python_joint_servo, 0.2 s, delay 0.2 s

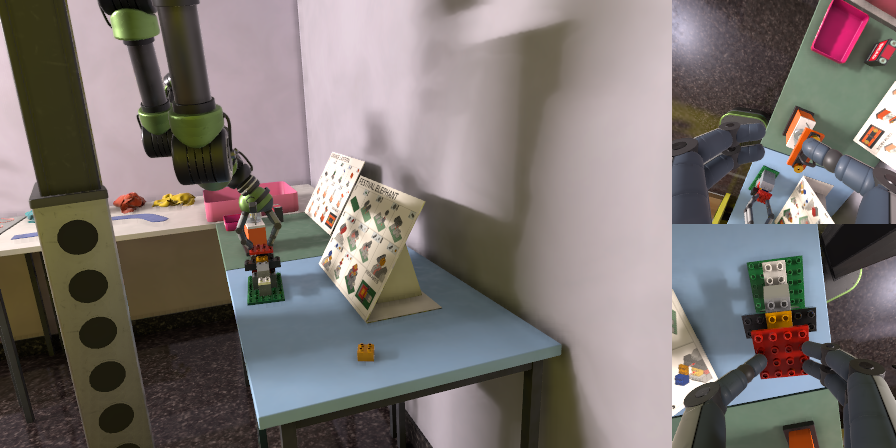R joints -67 6 82 -40 -87 -89, 304 140 127, -1 0 -100, -93 37 1, 38, tips 0 -27 146, 12 28 146, -12 28 147. L joints 66 13 113 35 -102 134, 324 611 363, 0 -1 -100, 100 7 0, 35, tips 0 26 129, 12 -26 131, -12 -26 131. Torso joints 830. Base. Camera -111 -1032 492, 47 84 -26, 86 -50 -6
right.servo_j([-1.177, 0.104, 1.423, -0.692, -1.525, -1.557])
right.gripper.move(0.038)
right.move_thumb(0.000, -0.027, 0.146)
right.move_index(0.012, 0.028, 0.146)
right.move_middle(-0.012, 0.028, 0.147)
left.servo_j([1.148, 0.233, 1.964, 0.620, -1.777, 2.333])
left.gripper.move(0.035)
left.move_thumb(0.000, 0.026, 0.129)
left.move_index(0.012, -0.026, 0.131)
left.move_middle(-0.012, -0.026, 0.131)
torso.move(0.830)
base.move(0.000, 0.000, 0.000)

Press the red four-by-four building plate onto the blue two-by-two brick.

right.servo_j([-1.180, 0.103, 1.431, -0.697, -1.536, -1.561])
right.gripper.move(0.055)
right.move_thumb(0.000, -0.037, 0.145)
right.move_index(0.012, 0.036, 0.146)
right.move_middle(-0.012, 0.036, 0.147)
left.servo_j([1.148, 0.233, 1.970, 0.620, -1.781, 2.335])
left.move_index(0.012, -0.025, 0.130)
left.move_middle(-0.012, -0.025, 0.130)
